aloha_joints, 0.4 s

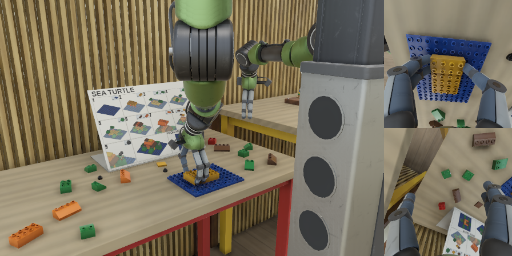R joints -6 12 77 -30 -61 -128, 589 -215 162, 0 0 -100, -80 60 0, 126, tips 0 -75 146, 12 74 147, -12 74 147. L joints -27 -11 79 -36 -41 -120, 389 113 32, -1 0 -100, 98 20 -1, 57, tips 0 36 144, 12 -38 147, -12 -38 147. Torso joints 811. Base. Camera -451 475 438, 88 -38 -27, -40 -92 -1
[-0.463, -0.191, 1.384, -0.628, -0.723, -2.096, 0.45, 0.000, 0.036, 0.144, 0.012, -0.038, 0.147, -0.012, -0.038, 0.147, -0.108, 0.203, 1.338, -0.530, -1.058, -2.238, 1.00, 0.000, -0.075, 0.146, 0.012, 0.074, 0.147, -0.012, 0.074, 0.147, 0.811, 0.000, 0.000, 0.000]

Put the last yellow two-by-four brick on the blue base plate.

[-0.459, -0.176, 1.320, -0.650, -0.689, -2.066, 0.33, 0.000, 0.001, 0.132, 0.012, -0.006, 0.138, -0.012, -0.006, 0.139, -0.108, 0.207, 1.333, -0.530, -1.058, -2.237, 1.00, 0.000, -0.075, 0.146, 0.012, 0.074, 0.147, -0.012, 0.074, 0.147, 0.811, 0.000, 0.000, 0.000]
